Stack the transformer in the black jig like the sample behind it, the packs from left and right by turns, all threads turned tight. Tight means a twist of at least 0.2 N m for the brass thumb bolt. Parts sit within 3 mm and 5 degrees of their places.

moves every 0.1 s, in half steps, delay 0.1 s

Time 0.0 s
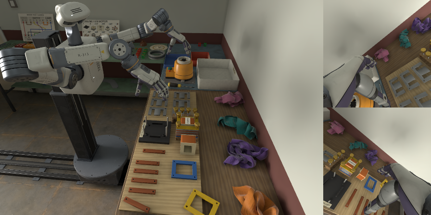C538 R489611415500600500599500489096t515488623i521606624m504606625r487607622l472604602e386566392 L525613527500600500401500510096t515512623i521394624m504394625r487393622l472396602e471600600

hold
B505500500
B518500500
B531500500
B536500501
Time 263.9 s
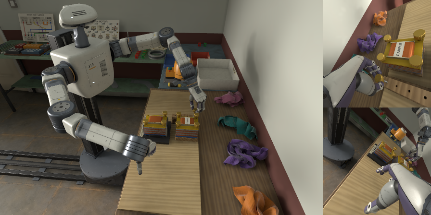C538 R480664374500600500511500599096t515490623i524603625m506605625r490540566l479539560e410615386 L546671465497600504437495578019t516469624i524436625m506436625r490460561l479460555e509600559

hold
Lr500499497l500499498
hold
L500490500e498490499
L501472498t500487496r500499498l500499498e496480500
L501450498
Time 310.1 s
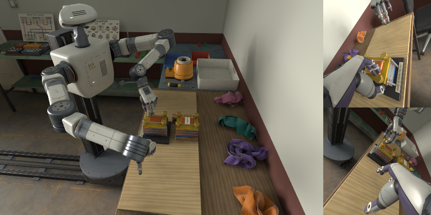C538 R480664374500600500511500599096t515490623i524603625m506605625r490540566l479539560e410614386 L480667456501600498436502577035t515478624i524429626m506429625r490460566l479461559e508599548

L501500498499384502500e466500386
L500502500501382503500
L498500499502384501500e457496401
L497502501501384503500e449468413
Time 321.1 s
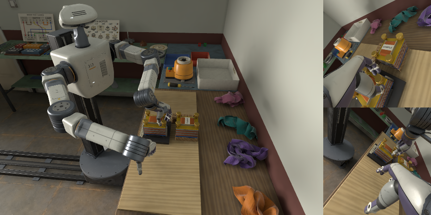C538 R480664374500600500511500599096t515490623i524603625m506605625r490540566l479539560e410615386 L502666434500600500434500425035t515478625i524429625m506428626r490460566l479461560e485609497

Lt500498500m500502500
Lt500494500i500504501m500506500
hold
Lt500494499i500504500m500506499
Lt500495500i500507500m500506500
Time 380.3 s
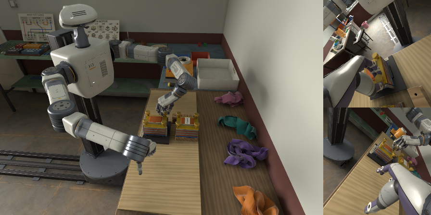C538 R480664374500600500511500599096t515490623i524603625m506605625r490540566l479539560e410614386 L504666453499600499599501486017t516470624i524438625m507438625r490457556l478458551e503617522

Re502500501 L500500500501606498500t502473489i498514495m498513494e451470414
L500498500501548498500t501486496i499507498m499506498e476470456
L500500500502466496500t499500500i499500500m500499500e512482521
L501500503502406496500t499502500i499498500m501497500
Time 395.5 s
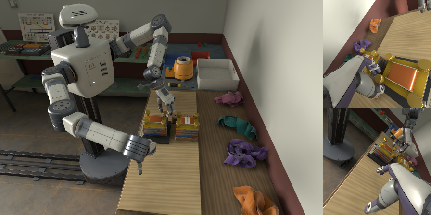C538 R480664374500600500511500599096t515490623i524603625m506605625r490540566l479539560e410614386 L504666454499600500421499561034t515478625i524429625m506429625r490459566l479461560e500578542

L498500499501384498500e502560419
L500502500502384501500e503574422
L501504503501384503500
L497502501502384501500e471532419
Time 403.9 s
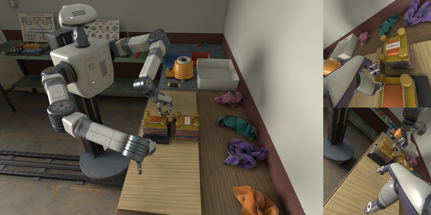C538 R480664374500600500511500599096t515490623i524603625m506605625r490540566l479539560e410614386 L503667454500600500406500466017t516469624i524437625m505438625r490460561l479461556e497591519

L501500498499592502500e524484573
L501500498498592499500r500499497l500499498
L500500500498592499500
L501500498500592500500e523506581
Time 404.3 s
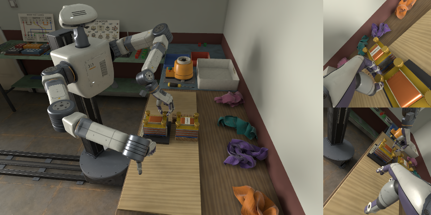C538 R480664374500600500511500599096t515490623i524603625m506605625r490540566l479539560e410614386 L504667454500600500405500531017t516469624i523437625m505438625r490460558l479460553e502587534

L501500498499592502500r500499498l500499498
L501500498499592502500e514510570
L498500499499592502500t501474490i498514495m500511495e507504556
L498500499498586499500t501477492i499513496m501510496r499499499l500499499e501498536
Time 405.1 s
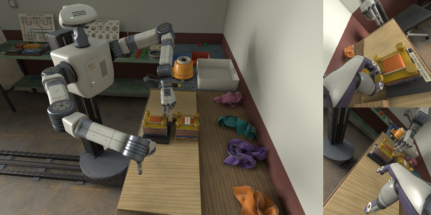C538 R480664374500600500511500599096t515490623i524603625m506605625r490540566l479539560e410614386 L504667454500600500493500600017t515470624i524437625m506438625r490457556l478458551e507592556

L498500499500574500500m500513494e516612499
L498500499500582500500
L498500499500590500500
L496500498500594500500
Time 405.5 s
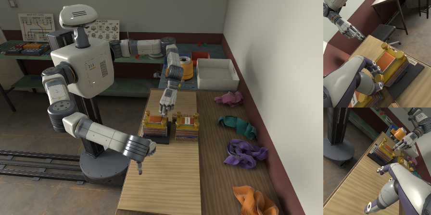C538 R480664374500600500511500599096t515490623i524603625m506605625r490540566l479539560e410614386 L504667454500600500546500589017t515469624i525437625m506438625r490457556l478458551e510612556

L496500498500596500500
L498500499500594500500
L497500501500594500500e480504409
L497500501500594500500e474490402
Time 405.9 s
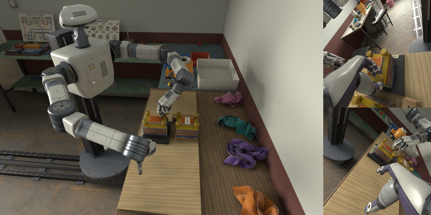C538 R480664374500600500511500599096t515490623i524603625m506605625r490540566l479539560e410614386 L504667453500600499591501542017t515469624i525437625m506438625r490457556l478458551e509620541

L497500501502594501500
L497500501503594499500e461484407
L497500501501594498500
L497500501501596498500e457480421
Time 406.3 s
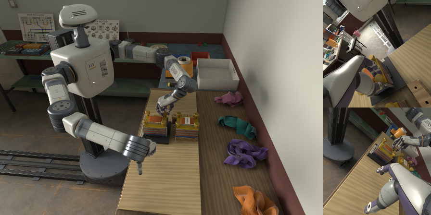C538 R480664374500600500511500599096t515490623i524603625m506605625r490540566l479539560e410614386 L504667453499600499598501478017t515469624i525437625m506438625r490457556l478458551e503618522

L497500501503572499500t502480493i497510496m500509496
Re499498502 L499500502503498497500t500495499i499503499m500502499e497474497
L499500502503434499500t498502500i500499500m500498500e526480545
L500500504503428499500t498503500i501497500m500496500
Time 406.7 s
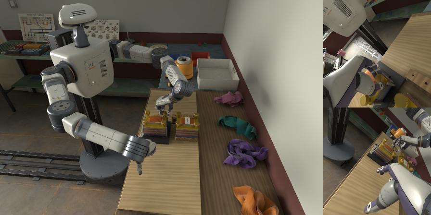C538 R480664374500600501511499599096t515490623i524603625m506605625r490540566l479539560e410614386 L504667453500600499590500456019t516471625i525436625m506437625r490457556l478458551e498614513

L499500502502446501500t500506500i500494500m500494500r500500501l500501501
L498498499500458500500t501507499i500492500m500491500r500502504l500502503
L500500500500462500500i499495500m500494500r500501503l501503504
L501500503500464500500t500502500r500502506l500501504
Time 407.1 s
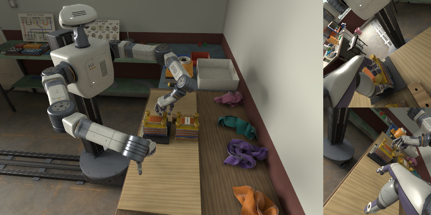C538 R480664374500600500511500599096t515490623i524603625m506605625r490540566l479539560e410614386 L503666453500600500600500494033t515477624i525430625m506430625r490458558l478459552e503613523

L502500501500454500500r500500504l501500503
L500500500500426500500r500500504l500500502e525492575
L500502500500400500500t500499500r500500502l501500502
L501500503500386500500r500500502e522472611
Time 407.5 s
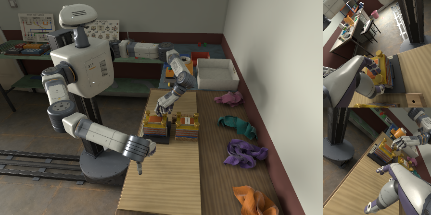C538 R480664374500600501511499599096t515490623i524603625m506605625r490540566l479539560e410614386 L504667453500600500589500545035t515478624i524429625m506428625r490459563l478460556e508612539

L501498503500388500500r500500502l500500502
L500498500498398499500r500500502l500500502e502444573
L498500499498406499500r500501501
L498498499497418501500r500501501e483410523
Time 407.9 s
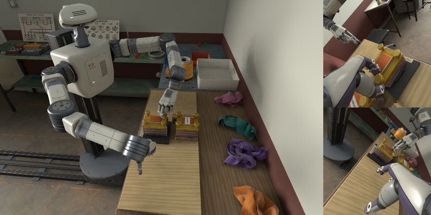C538 R480664374500600500511500599096t515490623i524603625m506605625r490540566l479539560e410614386 L504667454500600501543499590035t515478624i524429625m506428625r490459565l478460558e510605552

L498498499499434502500l501501501
L500500500500440500500e468400479
L499500497500444500500
L500498500500446500500
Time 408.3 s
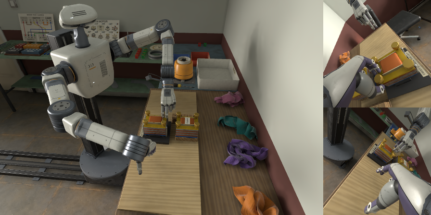C538 R480664374500600500511500599096t515490623i524603625m506605625r490540566l479539560e410614386 L504667454500600500496500600034t515478624i524429625m506428625r490460566l479461560e505587553

L500500500502446501500e465438462
L500500500502446501500e487480481
L500500500500448500500e507516494
L503500499500444500500e516532499
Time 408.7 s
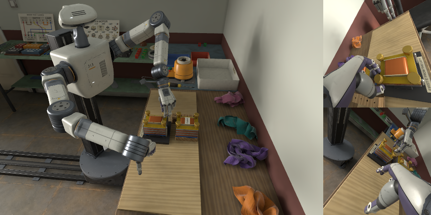C538 R479664374500600500511500599096t515490623i524603625m506605625r490540566l479539560e410614386 L503667454500600501460499592034t515478624i524429625m506428625r490460566l479461560e499574546

L503500499500422500500
L501500498500400500500
L497498497501388498500
L497500497501386498500e487526413
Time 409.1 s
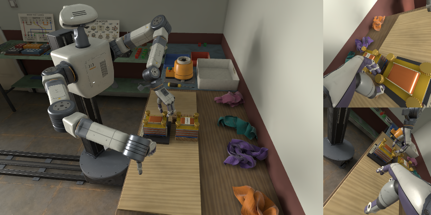C538 R480664374500600500511500599096t515490623i524603625m506605625r490540566l479539560e410614386 L504667454499600500416499554034t515478624i524429625m506428625r490460566l479461560e500578541

L498502499500384500500e496554417
L501502503502384501500
L501502503502384501500
L498500499502384501500
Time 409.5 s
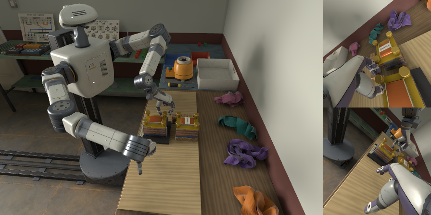C538 R480664374500600500511500599096t515490623i524603625m506605625r490540566l479539560e410614386 L504666454500600500403500475034t515478624i524429625m506428625r490460566l479461560e498585524

L496502498502386501500e472538430
L498500499502392501500t500495500i500505500m500504500e479544444
L500500500502426501500e493544468
L500502500500466500500i500505500m500504500
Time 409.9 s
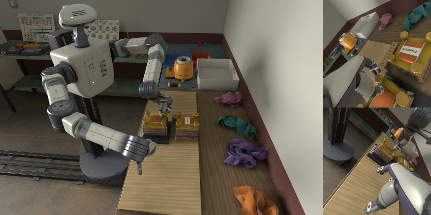C538 R480664374500600500511500599096t515490623i524603625m506605625r490540566l479539560e410614386 L504666454500600500451500413028t515475624i524432625m506431625r490460566l479461560e493596509

L500502500500490500500t500496500i500505500m500504500
Lt500496500i500505500m500504500
Li500505500m500504500
L500500500t500501500i499500500m500504500
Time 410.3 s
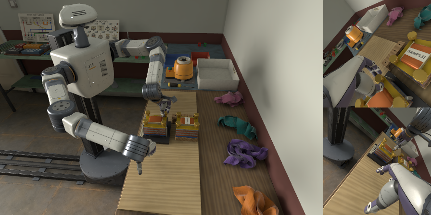C538 R480664374500600500511500599096t515490623i524603625m506605625r490540566l479539560e410614386 L504667454499600500455500410022t516472624i524436626m506435625r490460566l479461560e493597509

L500500500500508500500m500504501
L500500500500538500500t500488497i499507498m500504498r500500499l500500499
L500500500499570502500t502477493i499512496m500508496r500500497l500500497
L500500500499588502500t502477492i499513496m500508495l501500497
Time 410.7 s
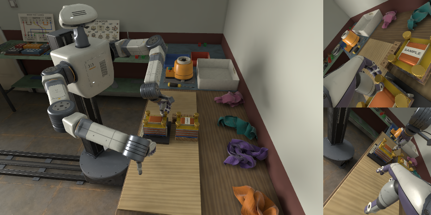C538 R480664374500600500511500599096t515490623i524603625m506605625r490540566l479539560e410614386 L504667454499600501441500419019t516471624i524436626m506437625r490460566l479461559e493596510

L500500500498592499500t500477492i498513496m500509496r500500497
L501500498498592499500t499475491i497515495m500510496r500500497l501499497
L503498499498592499500t498473489i497517494m500511495e522474563
L502500496500594500500t498471488r500500497
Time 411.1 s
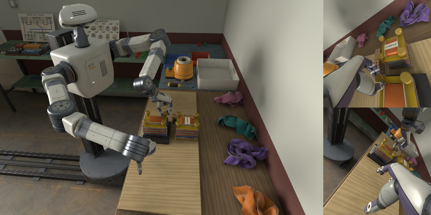C538 R480664374500600500511500599096t515490623i524603625m506605625r490540566l479539560e410614386 L503667454499600500402500479017t520470624i524437625m506439624r490460561l479460555e499590524

L502500496500590500500t497471488r500500497l500500498
L500498496499568502500t495472488l500500498e518494557
L500498496497546501500t493472489r500499497l500500498
L498498495498534499500
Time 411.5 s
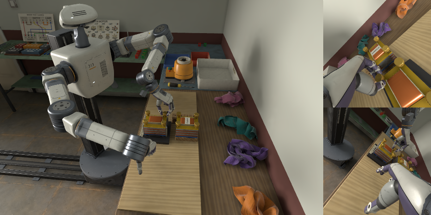C538 R480664374500600500511500599096t515490623i524603625m506605625r490540566l479539560e410614386 L504667454500600501404499528016t523469624i525437626m506440624r491460558l479460553e503588535

L499500497500498500500t491472488i497518493m500508496l500499499
hold
Lt489473488m500509496r499499499l500499499
hold
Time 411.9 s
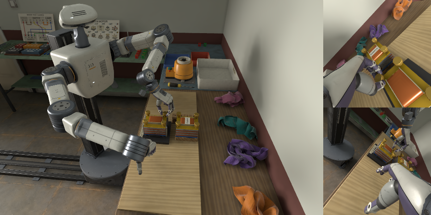C538 R480664374500600500511500599096t515490623i524603625m506605625r490540566l479539560e410614386 L504667454500600501404500527015t522468624i526437625m506439624r490459557l479459552e503589535

L500500500
Lt490473488i495517494r500498499l500499500
L500500500500522500500
L500500500500548500500e510496542
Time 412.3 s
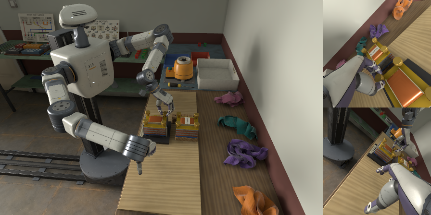C538 R480664374500600500511500599096t515490623i524603625m506605625r490540566l479539560e410614386 L504667454500600501404500528016t521468624i525437625m505439624r490458556l478459551e503589535

L500500500500544500500t489473488
hold
L500500500t486474488i498519493
hold
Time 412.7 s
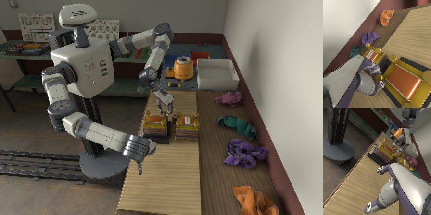C538 R480664374500600500511500599096t515490623i524603625m506605625r490540566l479539560e410614386 L504667454500600501413500549015t522468624i524436626m505439624r490457556l478458551e504588541

Lt487477491i498516495m501508497
Lt494490497i498506498m501503499
Lt500501500i499499500m500499500
Lt500503500i499497500m500497500
Lt500504500i499495500m500495500
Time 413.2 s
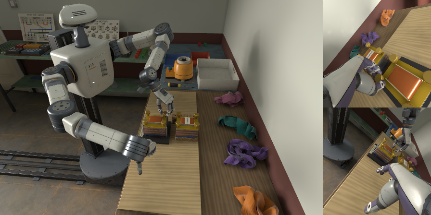C538 R480664374500600500511500599096t515490623i524603625m506605625r490540566l479539560e410614386 L504667454500600501413500549017t522469624i524436626m505439624r490457556l478458551e504588541

Lt496508500i499492499m500491500r500502503l501502502
Lt494508500m501490500r500503504l501502503
Lt494505501i500497500m501495501r500502506l501502506
Lt496502500l500501505
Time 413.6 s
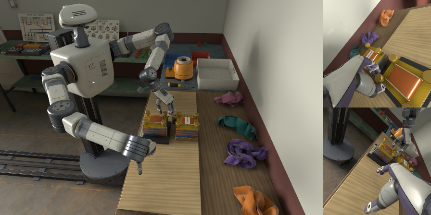C538 R480664374500600500511500599096t515490623i524603625m506605625r490540566l479539560e410614386 L504667454500600501413500549032t519476624i523428625m505430624r490459558l479460553e504588541

Lr500500502l500501503
L500498500i500501500r500500502l500500502
L498486499r500500502l500500502
L496472498500498500500
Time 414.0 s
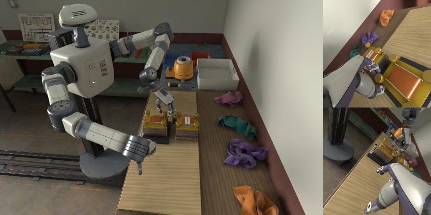C538 R480664374500600500511500599096t515490623i524603625m506605625r490540566l479539560e410614386 L504667454500600501413500550035t516478624i523428626m506428625r490460562l478461557e504588541

L484472491500482500500r500500502
L473484483500462500500r500500502
L457492469500440500500e467490408
L447496463500424500500e455494387
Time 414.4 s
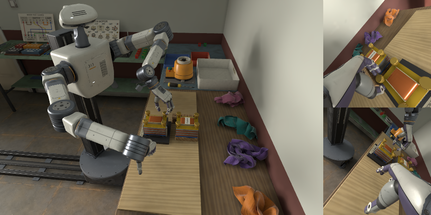C538 R480664374500600500511500599096t515490623i524603625m506605625r490540566l479539560e410614386 L501662452500600500408500538035t516478624i523428625m506428625r490460565l478461559e502586537

L436496458500414500500e443504375
L432494456500410500500e441524379
L435496459501416498500e452558394
L444496463501426498500e464582415
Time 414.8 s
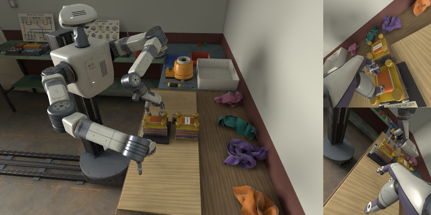C538 R480664374500600500511500599096t515490623i524603625m506605625r490540566l479539560e410614386 L487661443500600500404500473035t516478624i523428625m506428625r490459566l478461559e490590508

L457498474500438500500e470574436
L470498480500454500500e472550454
L481500489500474500500e481524474
L493500497500490500500e492506490
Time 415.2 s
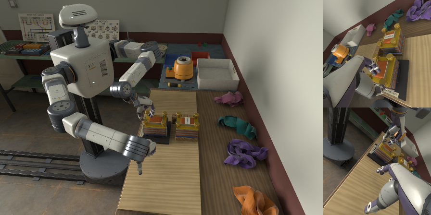C538 R480664374500600500511500599096t515490623i524603625m506605625r490540566l479539560e410614386 L479660438500600500420500439035t516478624i523428625m506428625r490459566l478461559e485601499

L500500500
hold
hold
hold
L501510498
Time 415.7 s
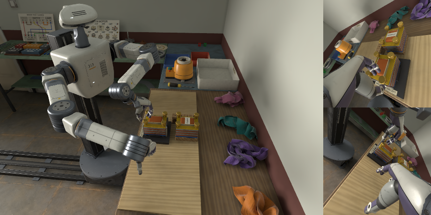C538 R480664374500600500511500599096t515490623i524603625m506605625r490540566l479539560e410614386 L478660437500600500423500436035t516478624i523428625m506428625r490459566l478461559e484602497

L503520499
L502526501
L502524501
L500516500
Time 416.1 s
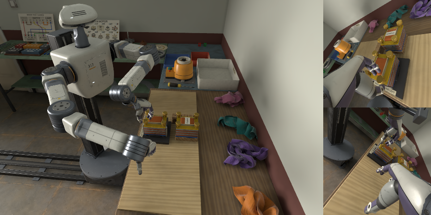C538 R480664374500600500511500599096t515490623i524603625m506605625r490540566l479539560e410614386 L478663437500600500423500436035t516478624i523428625m506428625r490459566l478461559e484603497

hold
hold
Lt499496500i500505500m500505500
hold
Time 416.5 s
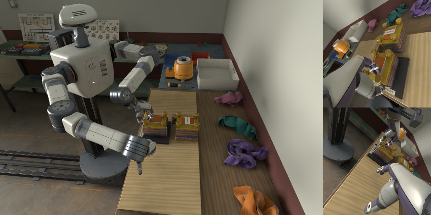C538 R480664374500600500511500599096t515490623i524603625m506605625r490540566l479539560e410614386 L478666437500600500423500436035t516478624i523429625m506429625r490459566l478461559e484605497

Li500505500m500505500
Lt500497500i500505500m500505500
Lt500497500i500505500m500505500
Lt500497500i500505500m500505500
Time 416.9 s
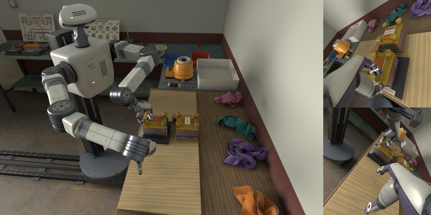C538 R480664374500600500511500599096t515490623i524603625m506605625r490540566l479539560e410614386 L478665437500600500423500436024t515474624i524435626m506435625r490459566l478461559e484605497

Lt500497501i500501500m501500500
Lt500496499i500503499m500503499
Lt502484495i499509497m500508496r500500498l501500498
Lt503474490i498515495m499514494r500500497
Lt503471489i497516494m499516493l501499497
Lt502479493i498513496m499513495r500500497
L500500500t502480494i498511497m500511496r500500497l501500498
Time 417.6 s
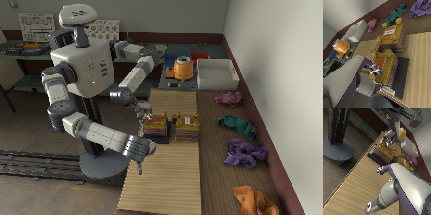C538 R480664374500600500511500599096t515490623i524603625m506605625r490540566l479539560e410614386 L478666437500600500423500436017t515470624i524438625m506438625r490460563l479460557e484605497

Ll500500498
Lt502480493i498511496r500500497l500500498
L500502500499506502500
L500502500499542502500r500499497l500499498e519498520
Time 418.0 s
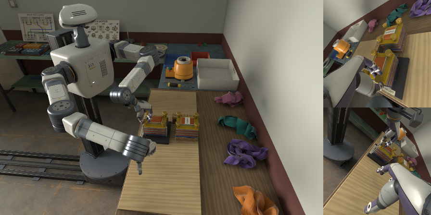C538 R480664374500600500511500599096t515490623i524603625m506605625r490540566l479539560e410614386 L478665437500600500423500436018t515471624i524439626m506438625r490460560l479460554e484605497

L501502498500582500500t502478493m499512495l500499498e535496538
L500502500500606500500t502475491i497513495m499513494r500499498l500499498e551510556
L500500500500610500500t503472489i497514495m499514493r499499498l500499498
L500500500500608500500t502475491i497513496m500513494
